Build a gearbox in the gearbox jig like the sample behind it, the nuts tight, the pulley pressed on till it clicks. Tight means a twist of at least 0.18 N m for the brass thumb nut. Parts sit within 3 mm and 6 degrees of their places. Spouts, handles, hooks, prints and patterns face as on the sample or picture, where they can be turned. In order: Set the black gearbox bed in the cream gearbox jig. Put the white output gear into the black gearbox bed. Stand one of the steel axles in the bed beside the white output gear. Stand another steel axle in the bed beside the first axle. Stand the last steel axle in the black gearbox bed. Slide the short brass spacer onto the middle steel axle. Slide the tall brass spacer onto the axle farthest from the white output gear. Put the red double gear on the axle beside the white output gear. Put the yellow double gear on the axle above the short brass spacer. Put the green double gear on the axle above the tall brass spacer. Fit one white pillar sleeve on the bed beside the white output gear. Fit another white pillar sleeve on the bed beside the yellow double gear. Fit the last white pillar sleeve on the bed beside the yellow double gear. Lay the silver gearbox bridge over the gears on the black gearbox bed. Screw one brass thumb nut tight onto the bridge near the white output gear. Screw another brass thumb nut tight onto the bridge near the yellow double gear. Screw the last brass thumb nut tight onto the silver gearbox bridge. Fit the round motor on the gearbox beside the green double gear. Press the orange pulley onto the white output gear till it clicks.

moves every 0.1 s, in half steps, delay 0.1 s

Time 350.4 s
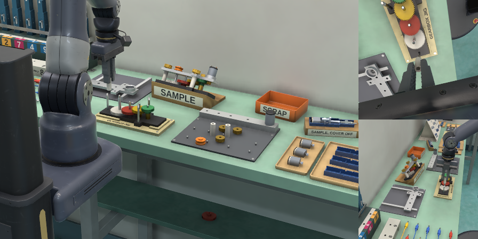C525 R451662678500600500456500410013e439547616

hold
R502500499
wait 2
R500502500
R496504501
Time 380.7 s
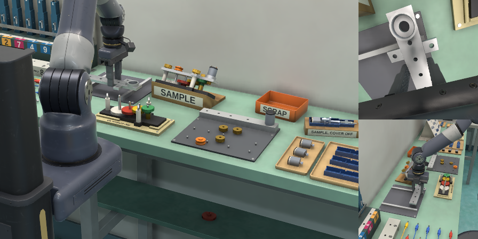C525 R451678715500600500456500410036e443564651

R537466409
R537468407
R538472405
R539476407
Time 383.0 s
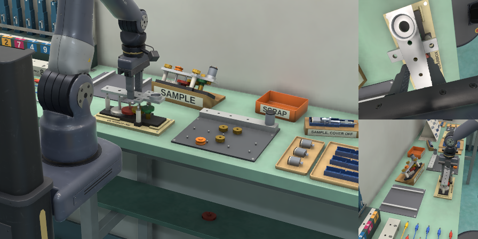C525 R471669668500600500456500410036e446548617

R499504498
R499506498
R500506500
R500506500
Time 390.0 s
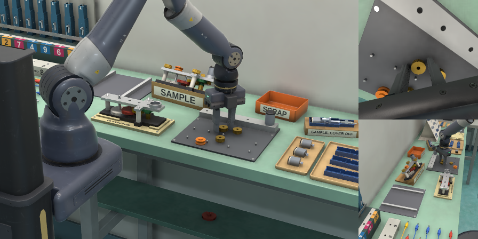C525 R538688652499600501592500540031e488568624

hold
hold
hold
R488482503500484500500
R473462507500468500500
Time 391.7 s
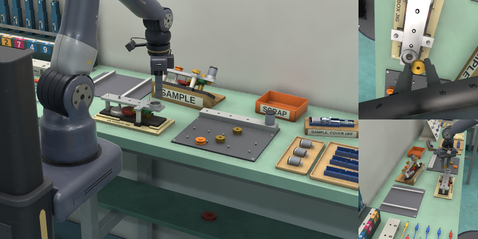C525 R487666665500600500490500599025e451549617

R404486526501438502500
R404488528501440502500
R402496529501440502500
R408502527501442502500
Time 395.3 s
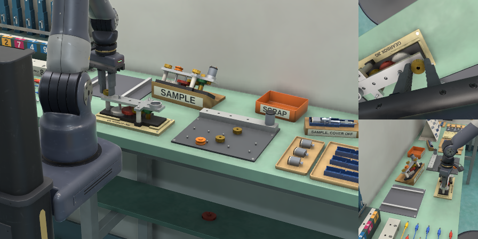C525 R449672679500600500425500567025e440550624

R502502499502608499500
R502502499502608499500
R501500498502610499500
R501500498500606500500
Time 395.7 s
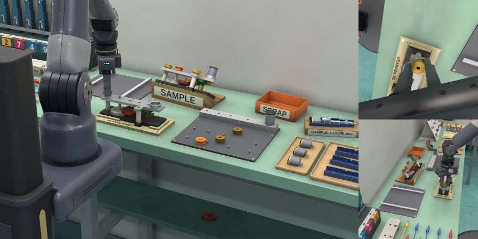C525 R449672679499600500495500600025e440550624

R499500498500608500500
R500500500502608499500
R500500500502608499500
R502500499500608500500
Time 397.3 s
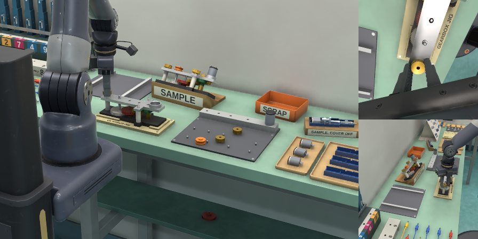C525 R449672679500600501499501400025e440550624

R502500499500606500500
R500500500500608500500
R500500500500608500500
R502500499500606500500
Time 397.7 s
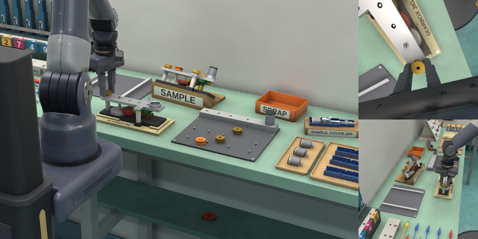C525 R449672679500600500428500431025e440550624

R502500499500598500500
R502500499500560500500
R502500499500522500500
hold
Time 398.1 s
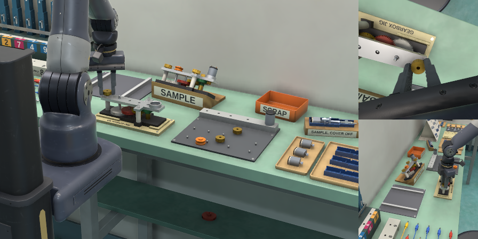C525 R449672679500600500401500489025e440550624

hold
R502500499500496500510
R502500499500486500508
R502500499500450500500
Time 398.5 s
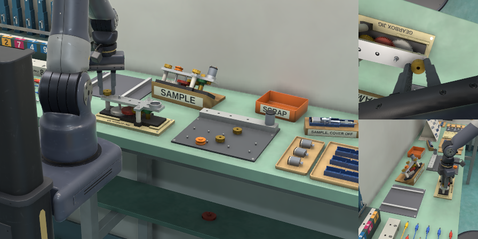C525 R449672679500600500400500490025e440550624

R499500498500412500500
R499498498500396500500
R499498498500394500500
R501500498500392500500
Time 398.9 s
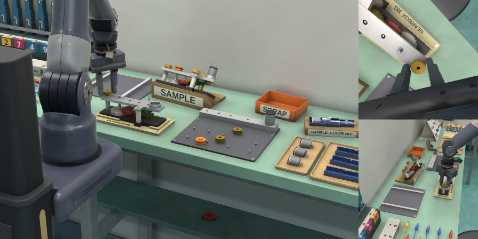C525 R449672679500600500420500440033e440550624

R501500498500394500500
R502498499500394500500
R500498500500394500500
R500500500500394500500
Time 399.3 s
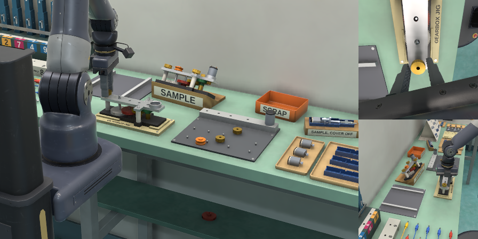C525 R449672679500600500489501401033e440550624

R499500498500392500500
R501500498500392500500
R502498499500394500500
R502498499498394501500
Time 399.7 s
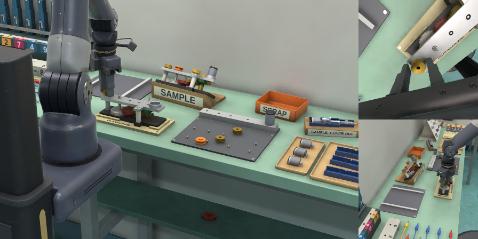C525 R449672679500600501564501423033e440550624

R499500498498392501500
R499500498500392500500
R501500498500394500500
R502500499500392500500
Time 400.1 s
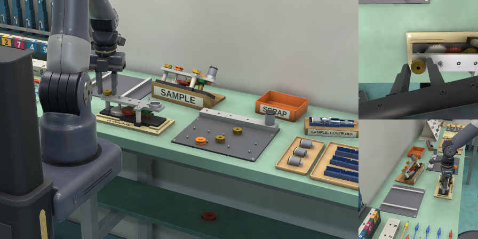C525 R449672679499600500600501492033e440550624

R500500500500392500500
R499498498500392500500
R501498498500392500500
R501500498500394500500
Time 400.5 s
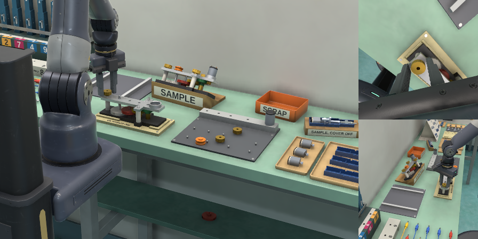C525 R449672679499600500574500567033e440550624

R502500499500392500500
R500500500500392500500
R499498498500394500500
R501498498500392500500
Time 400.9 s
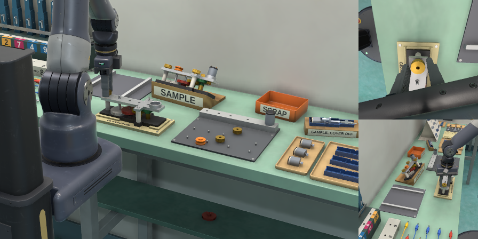C525 R449672679499600500504500600033e440550624

R501500498500392500500
R502500499500392500500
R500500500500400500500
R500498500500430500500
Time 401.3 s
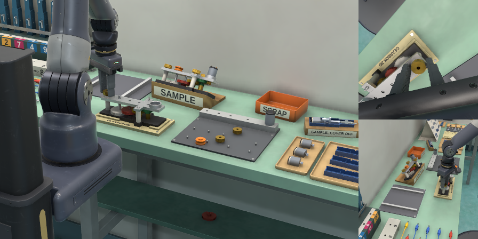C525 R449672679500600500431500572033e440550624

R499498498500468500500
R501498498501488502500
R501500498
R502500499502500499500
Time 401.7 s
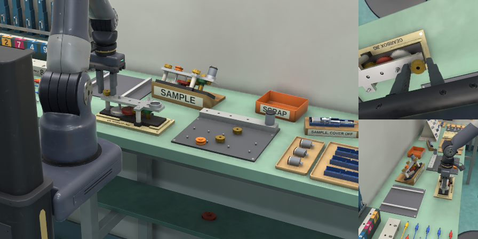C525 R449672679499600500410500544033e440550624

R500500500502500499467
R499498498500500500500
hold
hold
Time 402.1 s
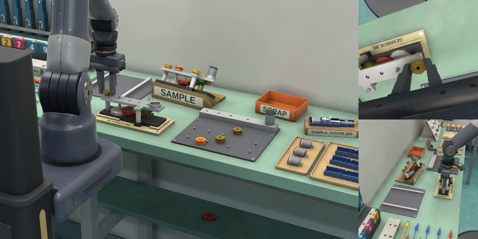C525 R449672679499600500410499544027e440550624

hold
hold
R502500499500546500500
R502500499500592500500
R502500499500610500500
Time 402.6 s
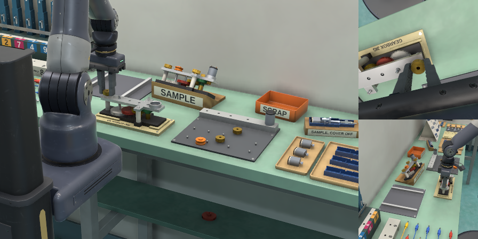C525 R449672679499600500417499555025e440550624

R502498499500610500500
R502498499500610500500
R502498499500610500500
R500498500500610500500
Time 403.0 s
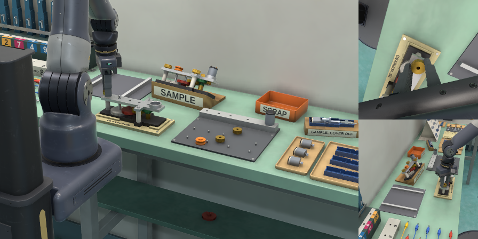C525 R449672679500600500483500599025e440550624

R500498500500610500500
R500498500500608500500
R501498498500608500500
R501498498502610499500
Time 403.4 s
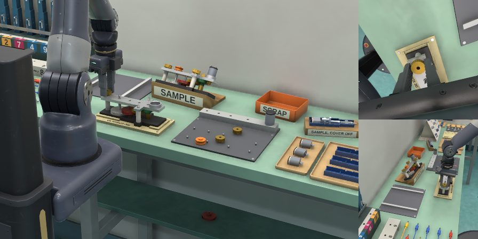C525 R449672679500600500560500580025e440550624

R502498499502610499500
R500498500501610502500
R500498500501610502500
R500498500502608499500
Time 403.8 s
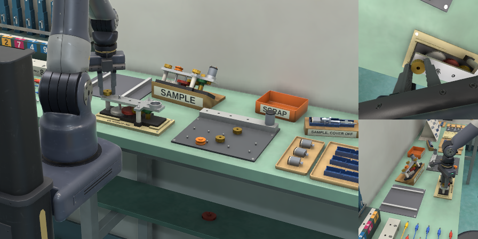C525 R449672679499600500600501509025e440550624

R500498500502610499500
R502498499500608500500
R502498499500610500500
R501498498502608499500
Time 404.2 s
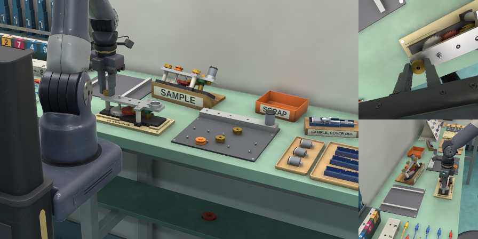C525 R449672679499600500575500434025e440550624

R501498498502610499500
R500498500500610500500
R500498500500608500500
R502498499502610499500
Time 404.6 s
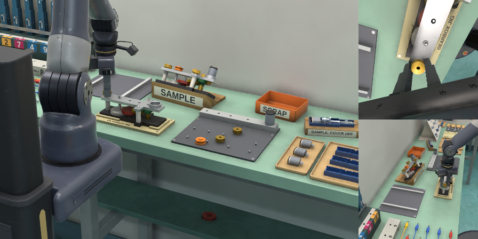C525 R449672679499600500503500400025e440550624

R502498499502610499500
R502498499500608500500
R502498499500610500500
R502498499500610500500
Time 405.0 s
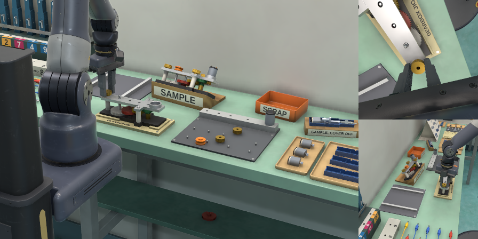C525 R449672679499600500429500429025e440550624

R499498498499600498500
R500498500499566498500
R501498498500524500500
hold
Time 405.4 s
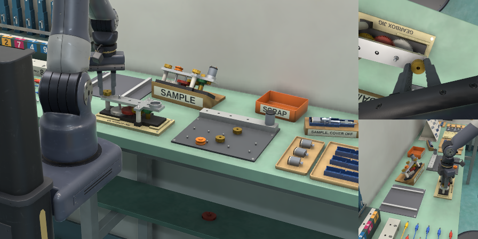C525 R449672679499600500401499490025e440550624

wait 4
R499496498
hold
hold
R502498499499496498510
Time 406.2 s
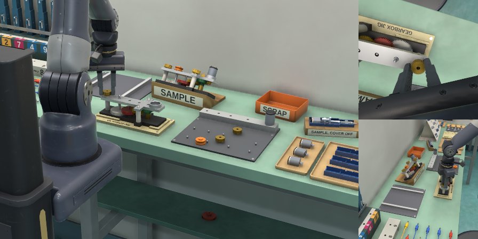C525 R449672679499600500400499492025e440550624

R502498499499486498507
R499496498500452500500
R499498498500414500500
R501500498500398500500
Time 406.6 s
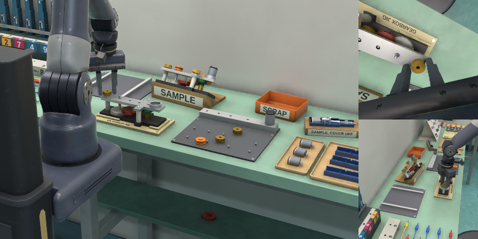C525 R449672679499600500406500467032e440550624

R501500498500392500500
R501500498500390500500
R500498500500394500500
R500498500500394500500
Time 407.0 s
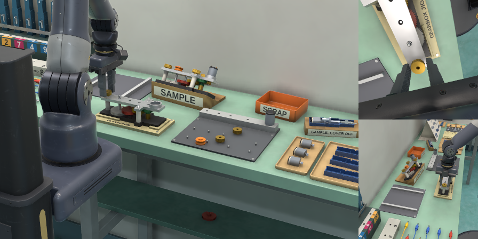C525 R449672678500600500458500409032e440550624

R499500498500392500500
R501500498500392500500
R502498499500392500500
R502498499500392500500
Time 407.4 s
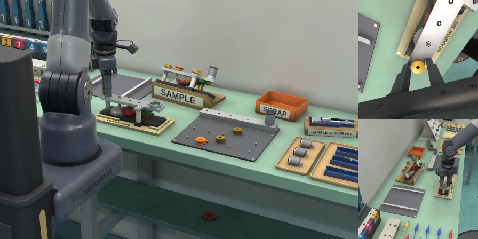C525 R449672678500600500536501407032e440550624

R499500498500392500500
R499500498500394500500
R502500499500394500500
R502498499500392500500
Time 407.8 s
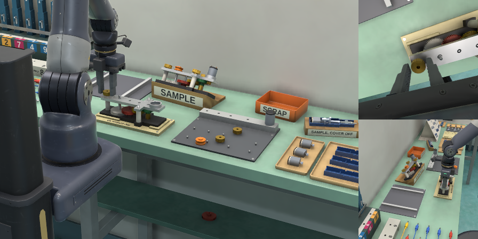C525 R449672679500600501592501462032e440550624

R499498498500392500500
R499500498500394500500
R501500498500394500500
R502500499500394500500
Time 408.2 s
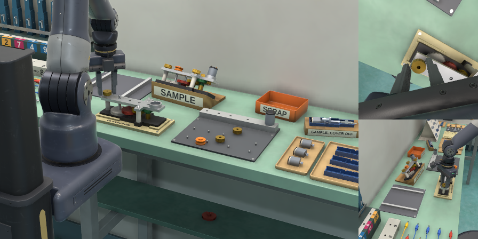C525 R449672678499600500592501540032e440550624

R502498499500392500500
R499498498500394500500
R499500498500394500500
R501500498500392500500
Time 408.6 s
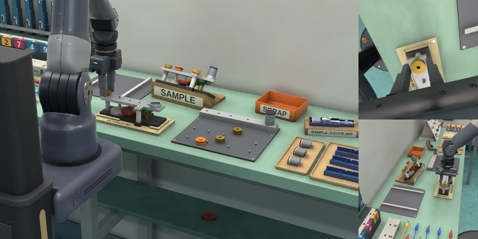C525 R449672678499600500535500594032e440550624

R502500499500392500500
R502498499502392499500
R499498498502392499500
R499498498500392500500
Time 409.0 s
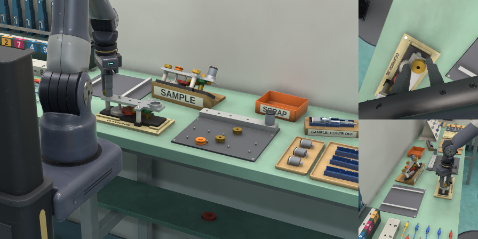C525 R449672679499600500456499590032e440550624

R500500500500398500500
R502500499500430500500
R501500498500466500500
hold
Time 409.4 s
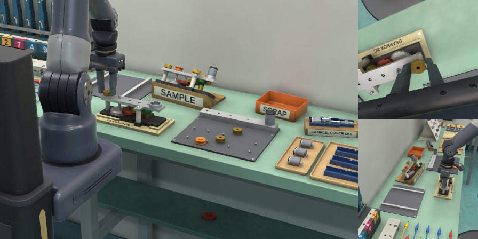C525 R449672679499600500412499548032e440550624

hold
R500498500500500500500
R500498500500500500468
hold
R501500498
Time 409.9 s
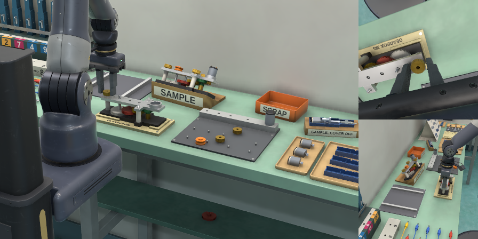C525 R449672679500600500411500545031e440550624

hold
hold
hold
R501500498500546500500
R501500498500590500500
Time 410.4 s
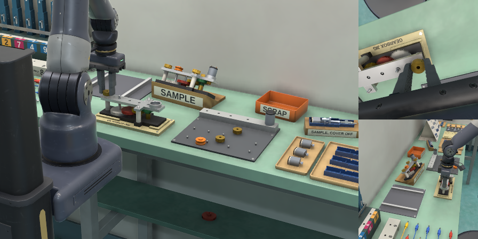C525 R449672679500600500413500549025e440550624

R501500498500608500500
R499500498500610500500
R499500498500608500500
R500500500500606500500
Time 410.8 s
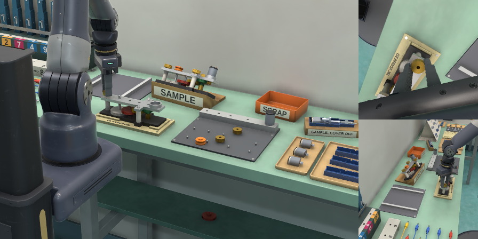C525 R449672678499600500475500597025e440550624

R502500499500610500500
R502500499500610500500
R502500499500608500500
R499500498500610500500
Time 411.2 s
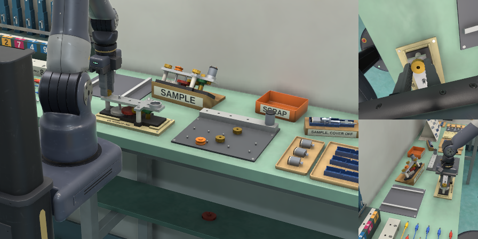C525 R449672679499600500553500585025e440550624

R499500498500610500500
R501500498500608500500
R502500499500610500500
R502500499500608500500
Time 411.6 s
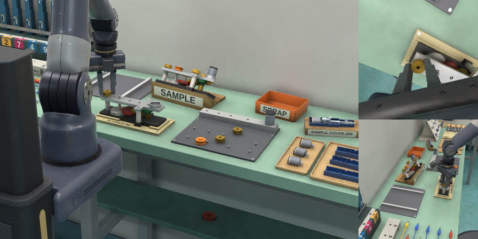C525 R449672678499600500598501519025e440550624

R500500500500608500500
R500500500500610500500
R501500498500608500500
R501498498500608500500
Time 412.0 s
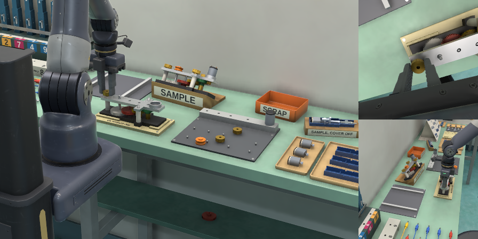C525 R449672679499600500581501441025e440550624

R501498498500608500500
R500498500500608500500
R500498500500610500500
R500498500500610500500
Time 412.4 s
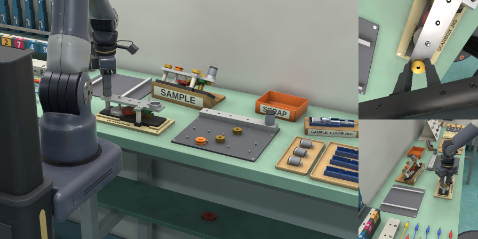C525 R449672679499600500513500401025e440550624

R501498498500610500500
R501498498500610500500
R501498498500610500500
R500498500500608500500
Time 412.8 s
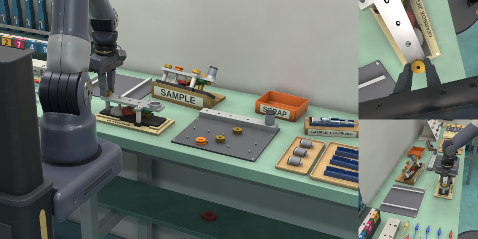C525 R449672678500600500437500422025e440550624

R500498500500610500500
R499498498500602500500
R501498498500564500500
R501498498500524500500
